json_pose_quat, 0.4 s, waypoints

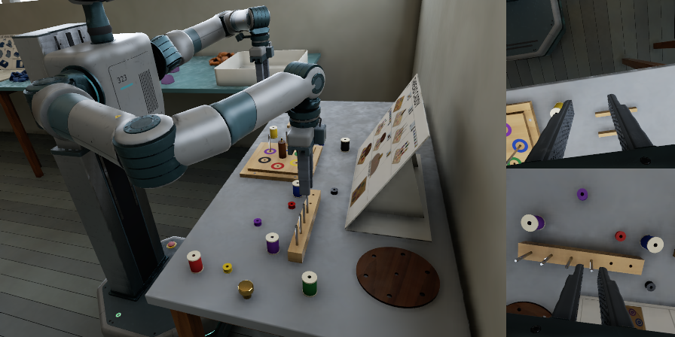R 655 -139 111, 0 0 -100, 0 100 0, 22. L 375 427 162, 0 0 -100, 0 100 0, 52. Base. Camera 810 -837 583, -33 80 -50, 94 33 -10
{"right": {"position": [0.655, -0.139, 0.111], "rotation": [0.001, 0.001, 1.000, 0.000], "gripper": 0.022}, "left": {"position": [0.375, 0.427, 0.162], "rotation": [0.001, 0.001, 1.000, -0.002], "gripper": 0.052}, "base": [0.000, 0.000, 0.000]}

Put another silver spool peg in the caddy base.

{"right": {"position": [0.656, -0.137, 0.058], "rotation": [0.000, 0.001, 1.000, -0.001]}}
